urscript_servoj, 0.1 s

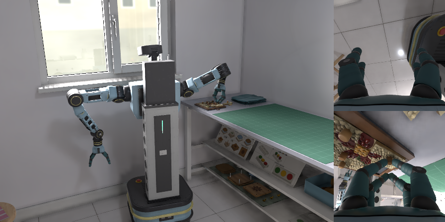R joints 36 125 -55 98 -54 101 -70, 192 -536 801, -36 30 -88, -66 -75 0, 7, tips 19 -10 131, 19 13 130, -19 4 131, -19 -7 131. L joints 55 104 -134 127 -156 32 -30, 101 394 458, 0 0 -100, 0 -100 0, 112, tips 19 66 131, 19 -66 131, -19 -66 131, -19 66 131. Torso joints 453. Base. Camera -1837 407 1365, 93 -24 -28, -26 -97 -2
servoj([0.6361, 2.1807, -0.9515, 1.7178, -0.9491, 1.7689, -1.2204]) # right
rq_move(239) # right
set_thumb([0.019, -0.010, 0.131]) # right
set_index([0.019, 0.013, 0.130]) # right
set_middle([-0.019, 0.004, 0.131]) # right
set_ring([-0.019, -0.007, 0.131]) # right
servoj([0.9667, 1.8097, -2.3368, 2.2223, -2.7269, 0.5517, -0.5271]) # left
rq_move(0) # left
set_thumb([0.019, 0.066, 0.131]) # left
set_index([0.019, -0.066, 0.131]) # left
set_middle([-0.019, -0.066, 0.131]) # left
set_ring([-0.019, 0.066, 0.131]) # left
set_torso([0.453])
set_base([0.000, 0.000, 0.0000])

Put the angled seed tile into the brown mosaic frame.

servoj([0.6356, 2.1758, -0.9645, 1.7168, -0.9550, 1.7554, -1.2253]) # right
rq_move(255) # right
set_thumb([0.019, -0.004, 0.129]) # right
set_index([0.019, 0.002, 0.126]) # right
set_middle([-0.019, -0.008, 0.126]) # right
set_ring([-0.019, 0.004, 0.126]) # right
set_base([0.000, 0.000, 0.0001])
